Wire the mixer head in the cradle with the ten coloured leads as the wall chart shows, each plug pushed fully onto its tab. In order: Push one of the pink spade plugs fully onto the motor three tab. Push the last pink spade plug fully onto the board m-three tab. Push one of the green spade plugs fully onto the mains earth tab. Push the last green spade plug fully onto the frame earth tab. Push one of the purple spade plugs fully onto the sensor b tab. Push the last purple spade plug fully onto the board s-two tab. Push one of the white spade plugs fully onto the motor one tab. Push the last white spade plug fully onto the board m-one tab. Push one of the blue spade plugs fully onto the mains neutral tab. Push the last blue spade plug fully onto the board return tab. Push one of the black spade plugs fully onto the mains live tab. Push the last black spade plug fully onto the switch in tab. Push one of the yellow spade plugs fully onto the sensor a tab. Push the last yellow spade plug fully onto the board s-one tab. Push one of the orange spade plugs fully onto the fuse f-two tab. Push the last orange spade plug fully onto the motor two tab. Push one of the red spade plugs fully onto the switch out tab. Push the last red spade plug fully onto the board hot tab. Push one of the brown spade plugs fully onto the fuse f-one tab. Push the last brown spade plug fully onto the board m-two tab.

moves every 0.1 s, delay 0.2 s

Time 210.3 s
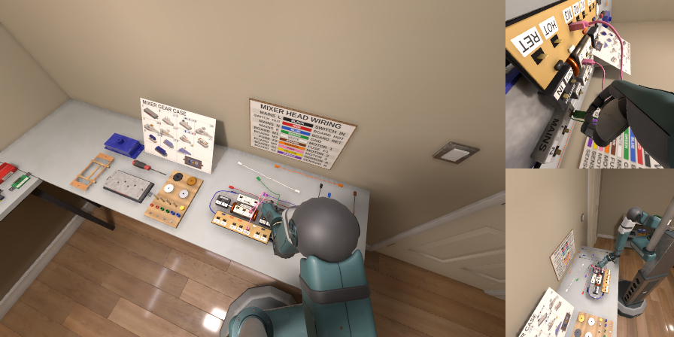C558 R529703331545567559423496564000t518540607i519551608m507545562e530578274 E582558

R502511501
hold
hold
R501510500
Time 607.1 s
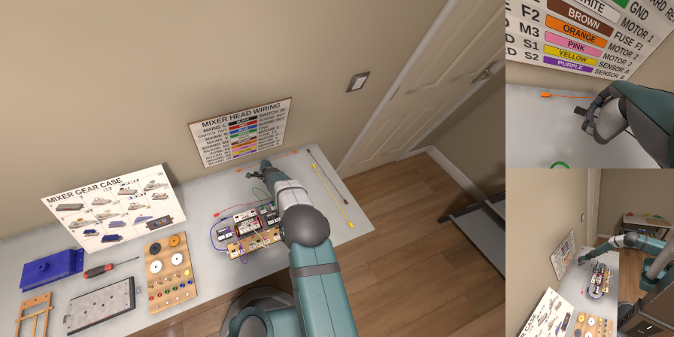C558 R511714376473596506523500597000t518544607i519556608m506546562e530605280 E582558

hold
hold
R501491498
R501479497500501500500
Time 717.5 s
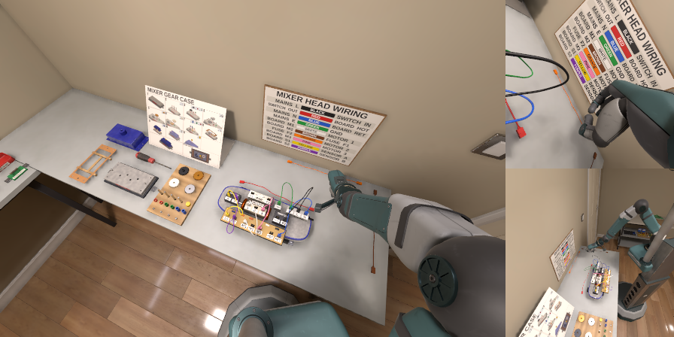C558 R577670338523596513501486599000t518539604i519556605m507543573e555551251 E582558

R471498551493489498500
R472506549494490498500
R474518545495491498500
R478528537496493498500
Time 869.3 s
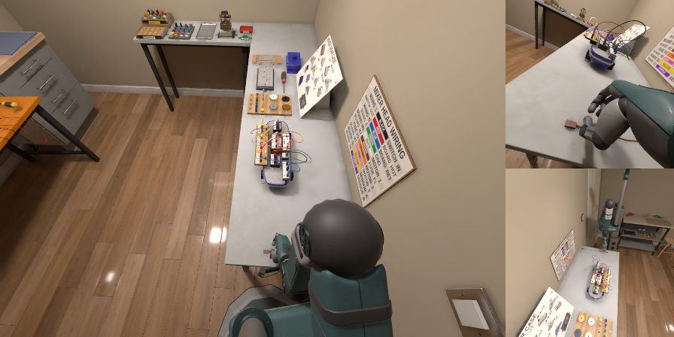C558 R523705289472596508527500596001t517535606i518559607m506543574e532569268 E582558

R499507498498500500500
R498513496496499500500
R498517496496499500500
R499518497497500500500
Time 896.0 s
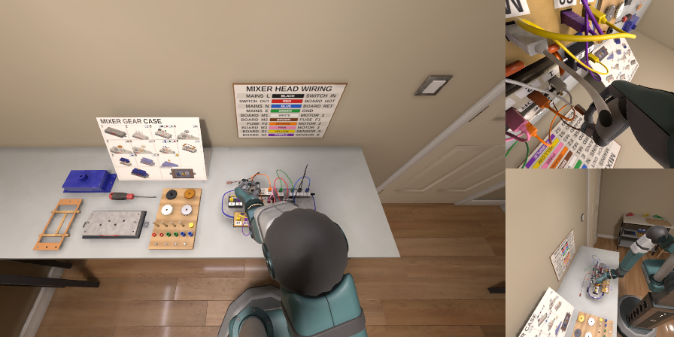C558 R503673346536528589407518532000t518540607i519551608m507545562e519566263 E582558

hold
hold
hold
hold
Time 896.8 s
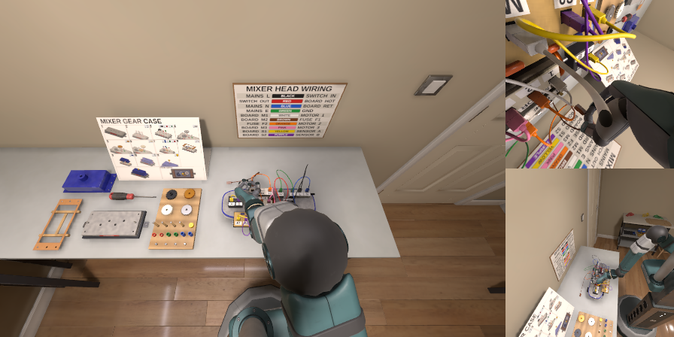C558 R503673346536528589407518532000t518540607i519551608m507545562e519566263 E582558

hold
hold
hold
hold
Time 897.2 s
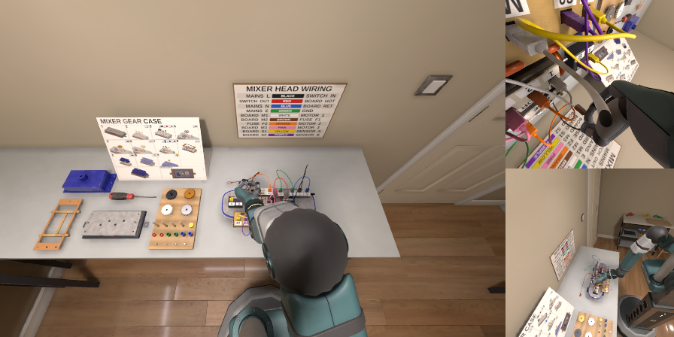C558 R503673346536528589407518532000t518540607i519551608m507545562e519566263 E582558

hold
hold
hold
hold
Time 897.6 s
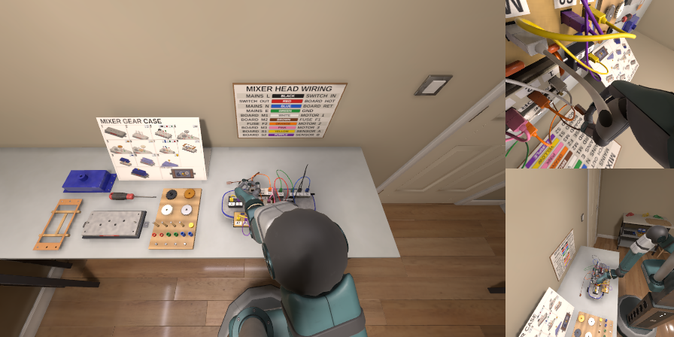C558 R503673346536528589407518532000t518540607i519551608m507545562e519566263 E582558

hold
hold
hold
hold
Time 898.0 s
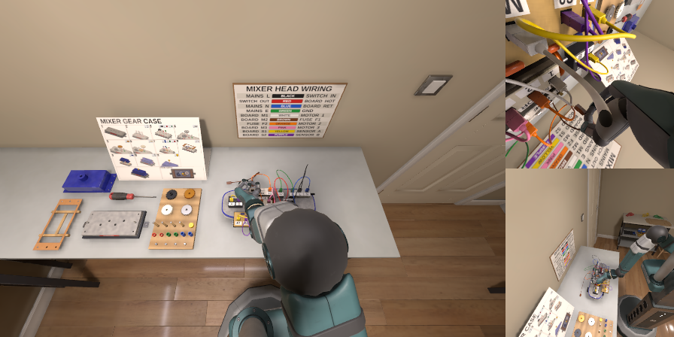C558 R503673346536528589407518532000t518540607i519551608m507545562e519566263 E582558

hold
hold
hold
hold
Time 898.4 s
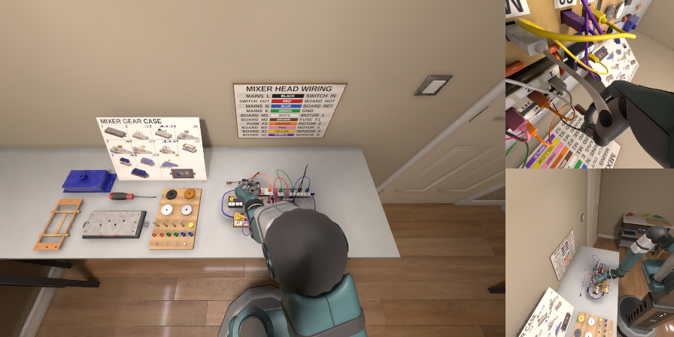C558 R503673346536528589407518532000t518540607i519551608m507545562e519566263 E582558

hold
hold
hold
hold
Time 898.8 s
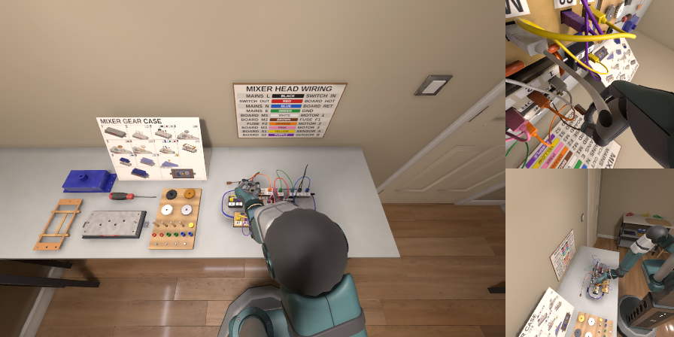C558 R503673346536528589407518532000t518540607i519551608m507545562e519566263 E582558

hold
hold
hold
hold
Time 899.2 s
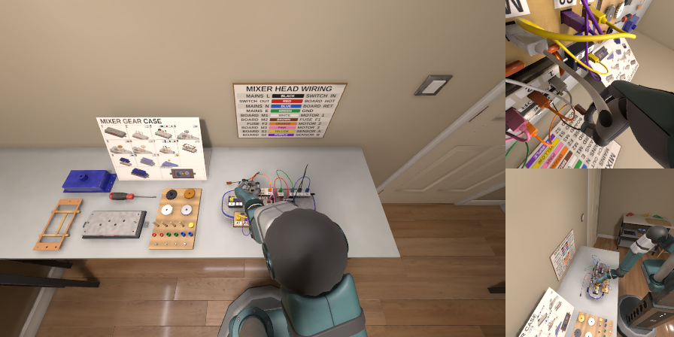C558 R503673346536528589407518532000t518540607i519551608m507545562e519566263 E582558

hold
hold
hold
hold
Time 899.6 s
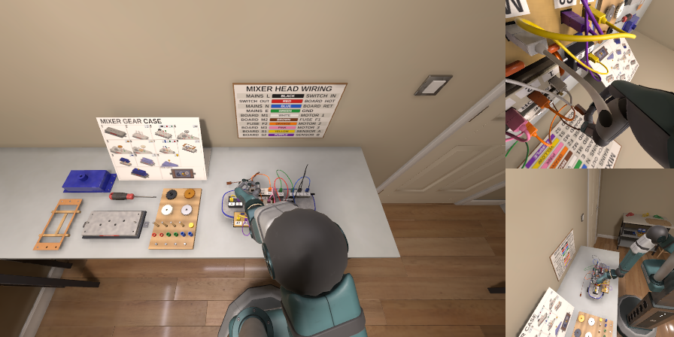C558 R503673346536528589407518532000t518540607i519551608m507545562e519566263 E582558

hold
hold
hold
hold
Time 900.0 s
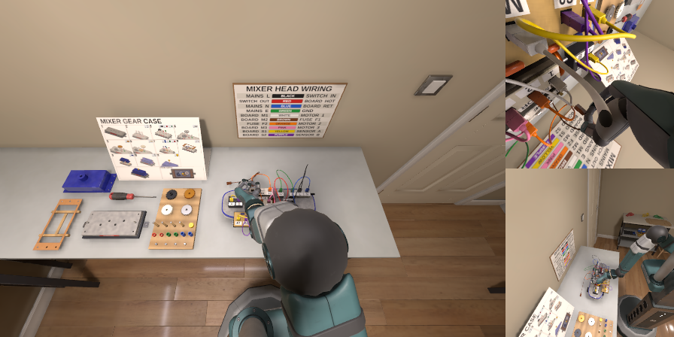C558 R503673346536528589407518532000t518540607i519551608m507545562e519566263 E582558

hold
hold
hold
hold
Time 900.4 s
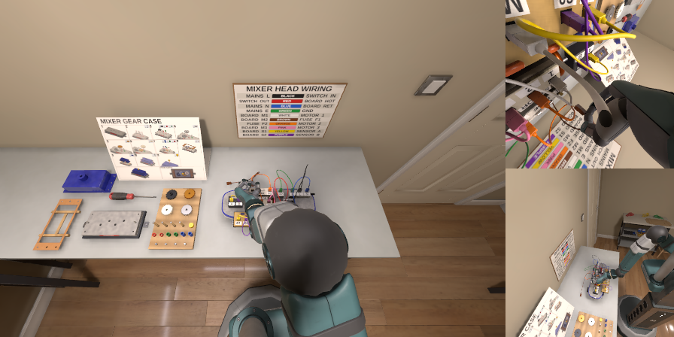C558 R503673346536528589407518532000t518540607i519551608m507545562e519566263 E582558

hold
hold
hold
hold
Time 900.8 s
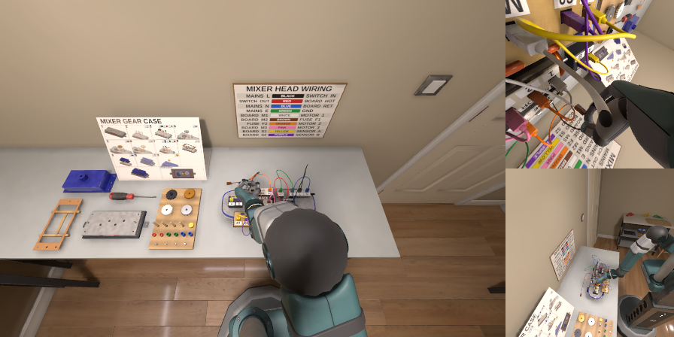C558 R503673346536528589407518532000t518540607i519551608m507545562e519566263 E582558

hold
hold
hold
hold
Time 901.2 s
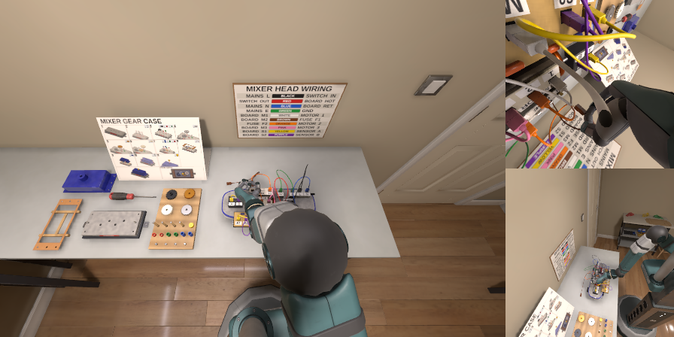C558 R503673346536528589407518532000t518540607i519551608m507545562e519566263 E582558

hold
hold
hold
hold
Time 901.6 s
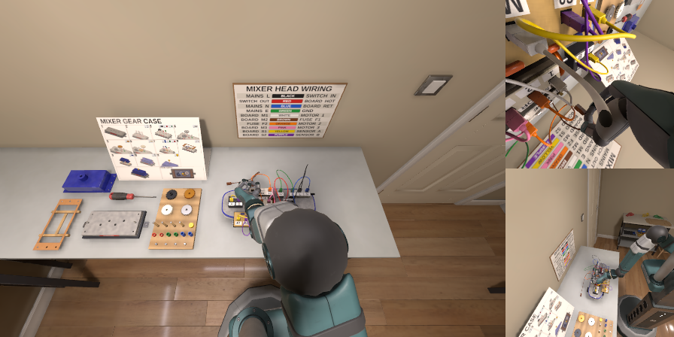C558 R503673346536528589407518532000t518540607i519551608m507545562e519566263 E582558

hold
hold
hold
hold
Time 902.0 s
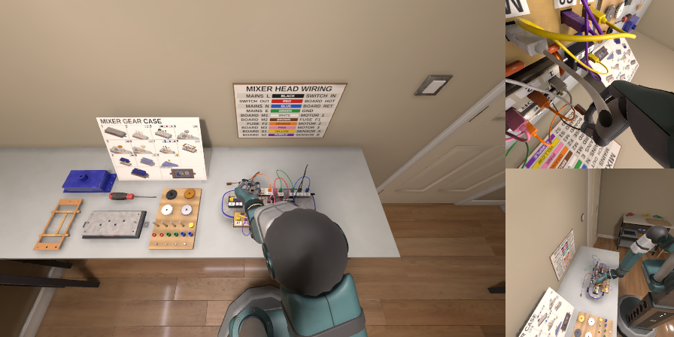C558 R503673346536528589407518532000t518540607i519551608m507545562e519566263 E582558

hold
hold
hold
hold
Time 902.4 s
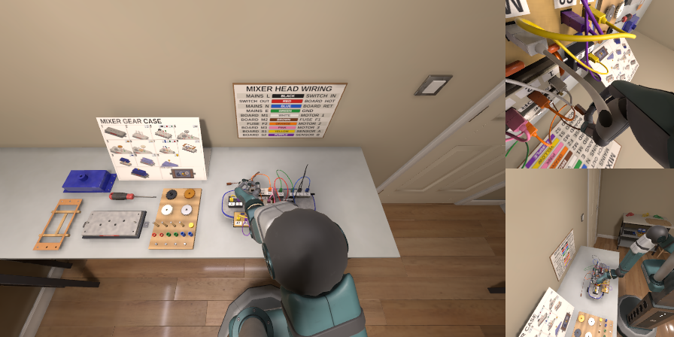C558 R503673346536528589407518532000t518540607i519551608m507545562e519566263 E582558

hold
hold
hold
hold
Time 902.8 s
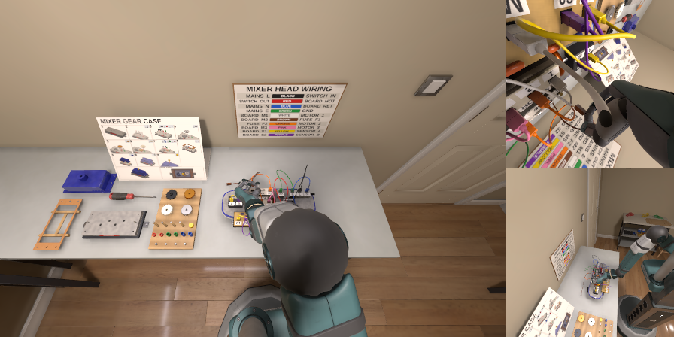C558 R503673346536528589407518532000t518540607i519551608m507545562e519566263 E582558

hold
B501500501
B509500509
B524500522
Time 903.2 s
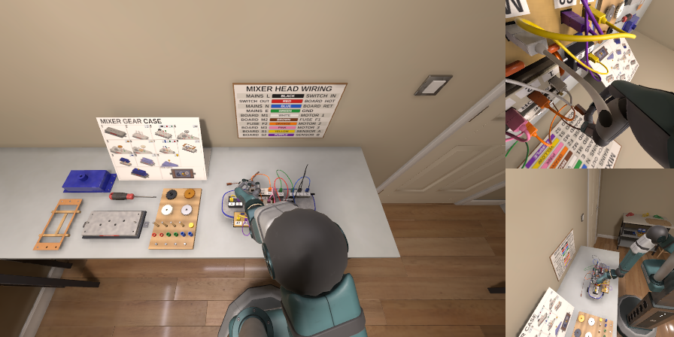C558 R503673346536528589407518532000t518540607i519551608m507545562e519566263 E582558

B540501537
R502500500 B550502546
B551502548
B545502542
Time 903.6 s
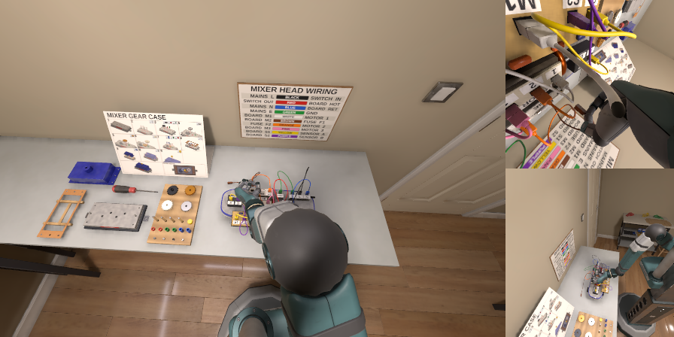C558 R503673346536528589407518532000t518540607i519551608m507545562e518566263 E582558

B533501530
B516501514
R500500499
hold
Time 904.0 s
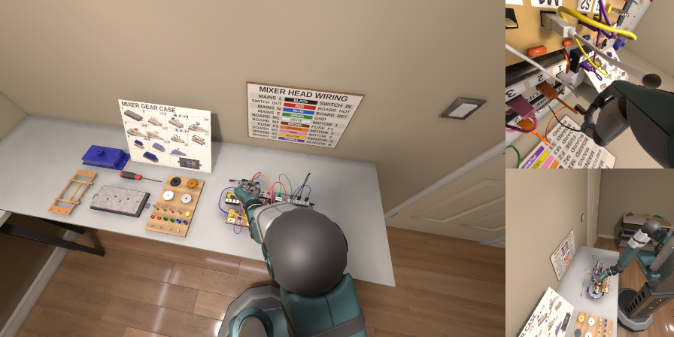C558 R503673346536528589407518532000t518540607i519551608m507545562e518566263 E582558

hold
hold
hold
hold
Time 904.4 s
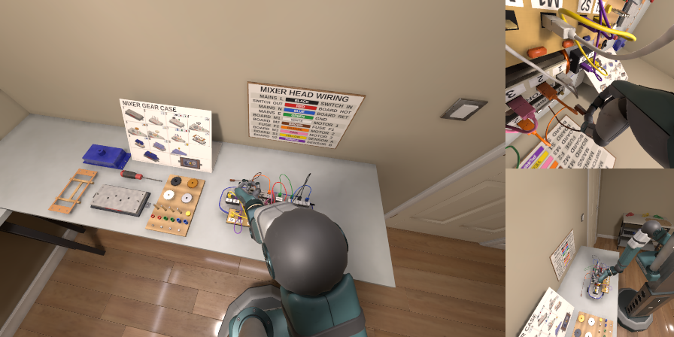C558 R503673346536528589407518532000t518540607i519551608m507545562e519566263 E582558

B500500500
hold
R499502500
R497505499500499498500
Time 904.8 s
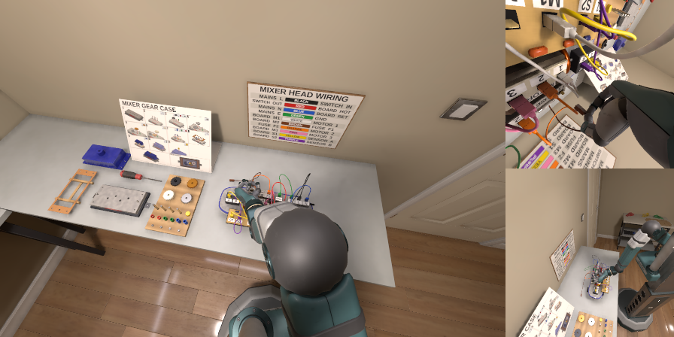C558 R503673346536528589407518532000t518540607i519551608m507545562e519566263 E582558

R496508499
R497510500500499499500
R498510500500499499500
R499509499
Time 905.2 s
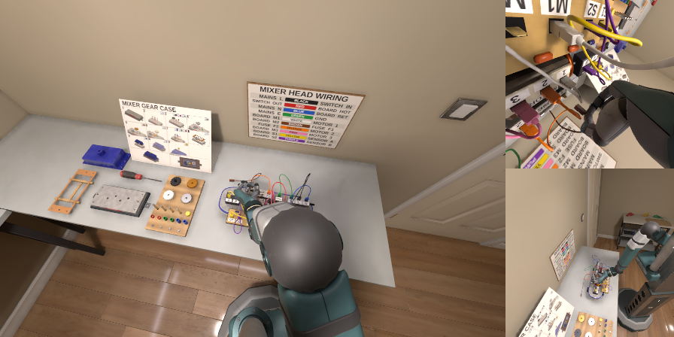C558 R502676345536528589407520531000t518540607i519551608m507545562e518567264 E582558

R500506499
Rt502517488i504484488
Rt503520486i504482486
Rt503522483i505480483
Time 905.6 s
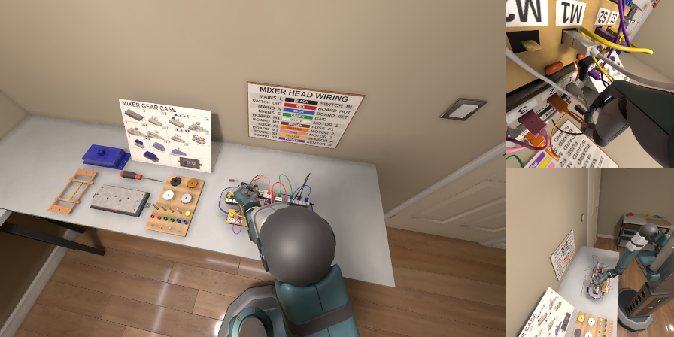C558 R502679345535528589407520531000t518540607i519551608m507545562e517570266 E582558

Rt504524481i506478481
Rt504526478i506476478
Rt505527477
hold
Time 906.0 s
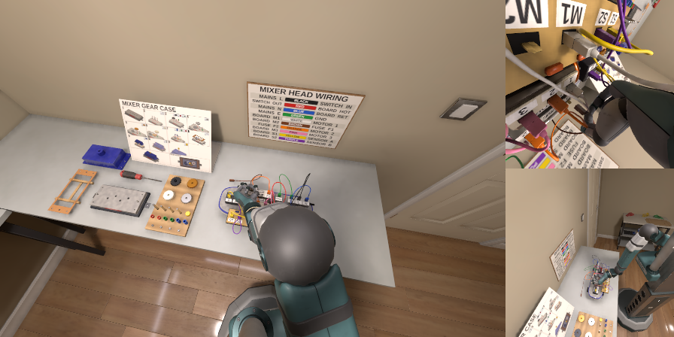C558 R502679345535528589407520530000t518541607i519551608m507545562e517570266 E582558

hold
R502502501t504524481i506478481
R503504501t503521485i505481485m500501498
R503504501t502517488i503484488
